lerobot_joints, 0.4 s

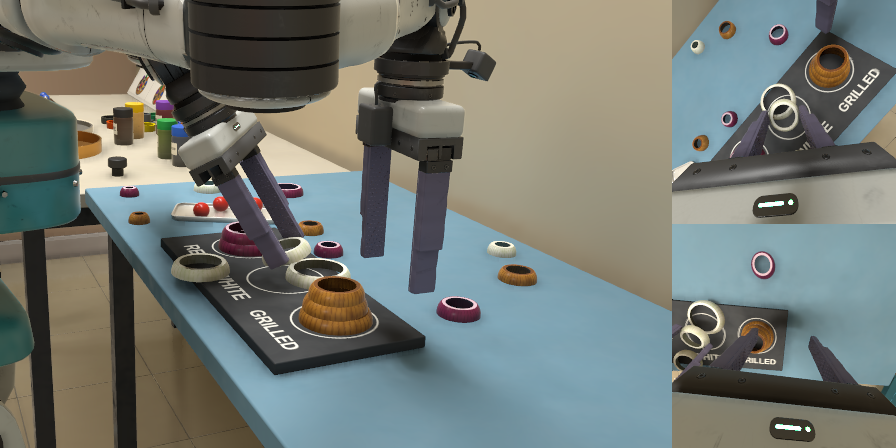R joints 68 85 -64 121 90 -94 48, 351 -389 99, 0 0 -100, -20 -98 0, 95. L joints 76 -10 -93 105 46 -87 64, 344 -189 58, 43 -29 -86, -74 -65 -15, 56. Torso joints 380. Camera -146 -954 361, 57 77 -29, 81 -58 5
{"right_j1.pos": 68.1, "right_j2.pos": 84.8, "right_j3.pos": -64.4, "right_j4.pos": 121.1, "right_j5.pos": 90.2, "right_j6.pos": -94.2, "right_j7.pos": 47.6, "right_grip.pos": 74, "left_j1.pos": 75.7, "left_j2.pos": -10.2, "left_j3.pos": -93.1, "left_j4.pos": 104.5, "left_j5.pos": 45.5, "left_j6.pos": -87.5, "left_j7.pos": 63.5, "left_grip.pos": 44, "t1.pos": 379.8}

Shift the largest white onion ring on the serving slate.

{"right_j1.pos": 69.2, "right_j2.pos": 79.1, "right_j3.pos": -63.8, "right_j4.pos": 122.8, "right_j5.pos": 89.7, "right_j6.pos": -96.9, "right_j7.pos": 52.2, "right_grip.pos": 74, "left_j1.pos": 78.9, "left_j2.pos": -7.0, "left_j3.pos": -88.6, "left_j4.pos": 109.5, "left_j5.pos": 51.2, "left_j6.pos": -93.1, "left_j7.pos": 67.1, "left_grip.pos": 43, "t1.pos": 378.6}
